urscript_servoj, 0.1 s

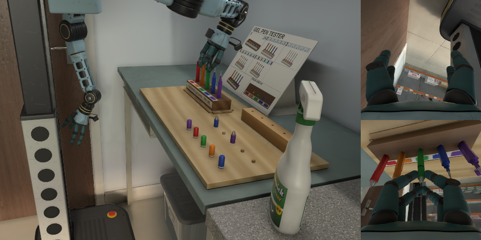R joints 69 23 -78 64 90 -101 140, 476 -127 1061, -42 7 -91, -16 -99 0, 9, tips 18 -11 131, 19 13 131, -19 7 130, -19 -4 130. L joints -13 22 -51 44 -147 48 -46, -20 283 642, -51 8 -86, 27 -93 -25, 112, tips 19 66 131, 19 -66 131, -19 -66 131, -19 66 131. Torso joints 899. Base. Camera 15 -1149 1323, 32 86 -40, 94 -32 5
servoj([1.2082, 0.3999, -1.3658, 1.1243, 1.5760, -1.7618, 2.4504]) # right
rq_move(235) # right
set_thumb([0.018, -0.011, 0.131]) # right
set_index([0.019, 0.013, 0.131]) # right
set_middle([-0.019, 0.007, 0.130]) # right
set_ring([-0.019, -0.004, 0.130]) # right
servoj([-0.2187, 0.3759, -0.8849, 0.7751, -2.5666, 0.8461, -0.7980]) # left
rq_move(0) # left
set_thumb([0.019, 0.066, 0.131]) # left
set_index([0.019, -0.066, 0.131]) # left
set_middle([-0.019, -0.066, 0.131]) # left
set_ring([-0.019, 0.066, 0.131]) # left
set_torso([0.899])
set_base([0.000, 0.000, 0.0000])

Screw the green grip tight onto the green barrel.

servoj([1.1855, 0.4350, -1.3306, 1.1544, 1.5943, -1.7291, 2.5960]) # right
rq_move(255) # right
set_thumb([0.018, -0.009, 0.130]) # right
set_index([0.019, 0.010, 0.129]) # right
set_middle([-0.019, 0.003, 0.129]) # right
set_ring([-0.019, -0.002, 0.129]) # right
servoj([-0.2183, 0.3758, -0.8846, 0.7737, -2.5652, 0.8457, -0.7998]) # left
set_base([0.000, 0.000, -0.0001])
